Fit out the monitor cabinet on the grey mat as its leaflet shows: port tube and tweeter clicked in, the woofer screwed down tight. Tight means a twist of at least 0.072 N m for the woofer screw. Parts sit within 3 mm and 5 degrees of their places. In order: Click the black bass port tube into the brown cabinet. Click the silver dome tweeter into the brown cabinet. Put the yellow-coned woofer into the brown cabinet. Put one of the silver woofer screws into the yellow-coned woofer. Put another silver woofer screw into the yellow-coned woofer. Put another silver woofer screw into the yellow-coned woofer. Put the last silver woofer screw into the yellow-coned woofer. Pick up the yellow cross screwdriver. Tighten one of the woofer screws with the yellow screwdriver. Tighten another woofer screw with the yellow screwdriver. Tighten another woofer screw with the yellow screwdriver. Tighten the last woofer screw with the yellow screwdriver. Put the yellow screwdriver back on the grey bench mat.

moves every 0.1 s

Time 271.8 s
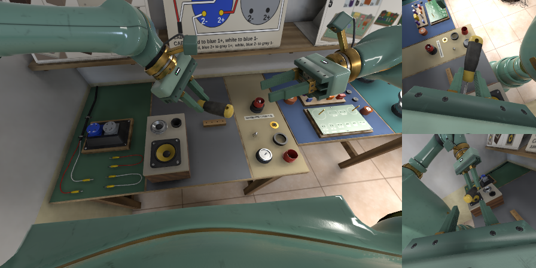C559 R538560315407534490500528596048e633546264 L502575320560580493454527415025e402521296 E495559

R505498499 L492507526534533507500
L493509527533534508500
L493512527531535510500
L493514528530536511500
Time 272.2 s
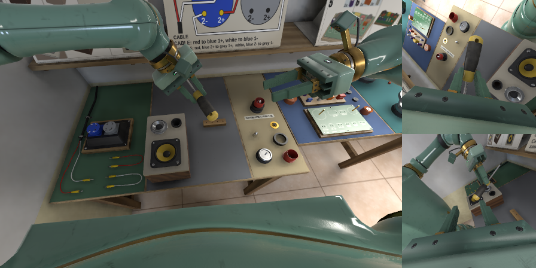C559 R538560315407534489500529596048e633545263 L499579331549587504418547467025e406525299 E495559

L493516528529537512500
L492518529528537514500
L491520529527538515500
L490521528525538517500
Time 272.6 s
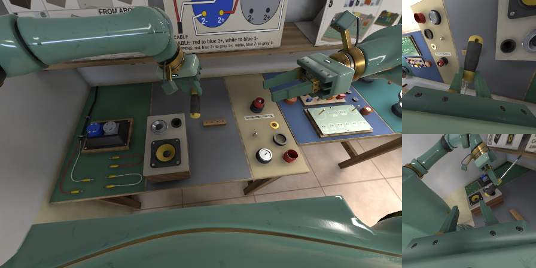C559 R538560315407534489500529596048e633545263 L495588344536592516411530533025e411530301 E495559

L489522528524538518500
L488524528522537520500e514510505
L487526528521537522500e513510504
L485527528519537524500
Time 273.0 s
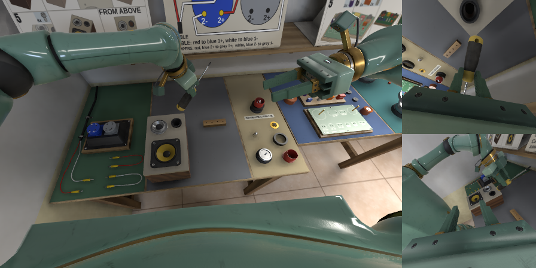C559 R538560315407535489500529596048e633545263 L491597354523593528435494576025e416536303 E495559

L483529528517536526500
L481530527516535528500
L479531526514535529500
L478531524511533528500
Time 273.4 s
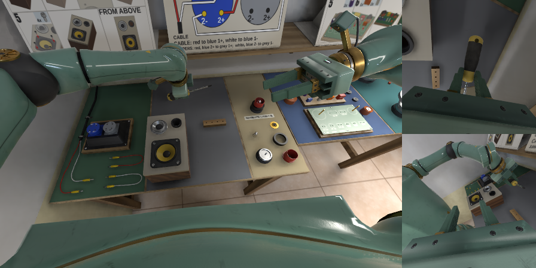C559 R538560315407535489500529596048e633545263 L482611367503590543498457590025e422542304 E495559

L478532521506532524500
L478531519503531520500
L476531517500531518500
L477529514499529517500e503511498
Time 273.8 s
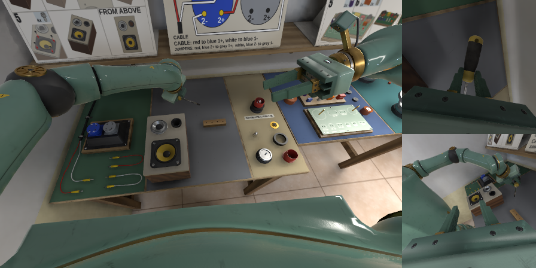C559 R538560315407535489500529596048e633545263 L473625375497589546550462578025e425549304 E495559

L479525511499526515500e503509499
L481521508500524514500e502509498
L482519506499523513500e501509497
L482518505499524513500
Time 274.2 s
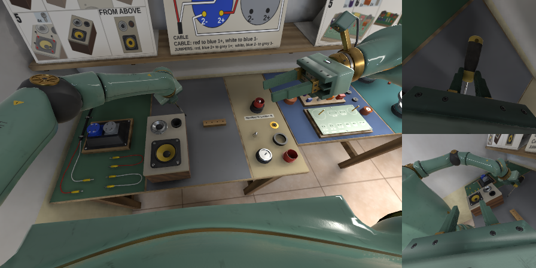C559 R538560315407534489500528596048e633545263 L466633379495588546577474558025e426553303 E495559

L482518505499525514500
L483515505499525514500
L486514503498524513500
L490511502499521511500
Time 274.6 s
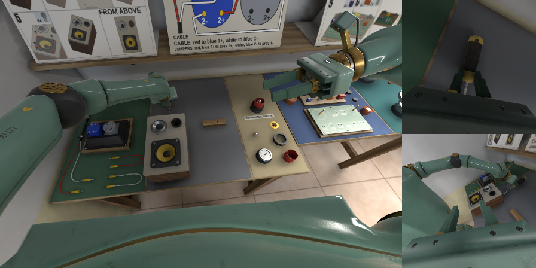C559 R538560315407534489500529596048e633545263 L458641381495589546597494522025e427557302 E495559

L495508501500515508500
L498507500500508505500
L500507501
L500505501
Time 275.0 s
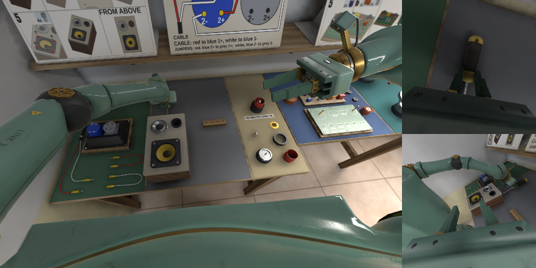C559 R538560315407534489500529596048e633545263 L457644381494588547599500512025e429559301 E495559

L500502500
hold
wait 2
L500503499498500500500
L500504499496500500514
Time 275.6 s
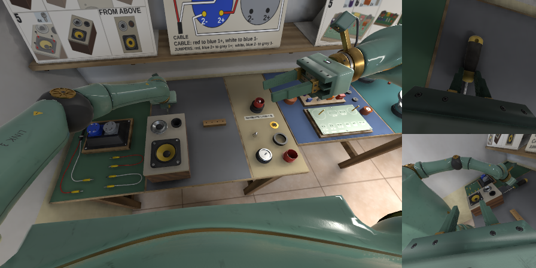C559 R538560315407534489500529596048e633545264 L457644382494589546599501512025e429560301 E495559

L500504499497500499511
hold
hold
L500497499
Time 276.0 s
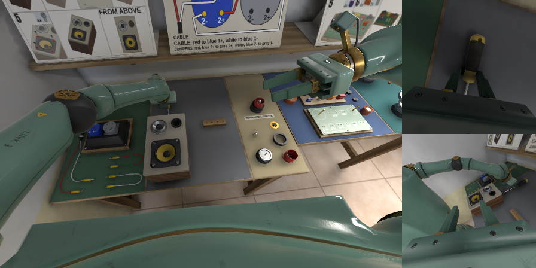C559 R538560315407534489500529596048e633545263 L457645381495590543599500512036e431560301 E495559

L501491495
L501484491
L500481487
L501481484e480479502
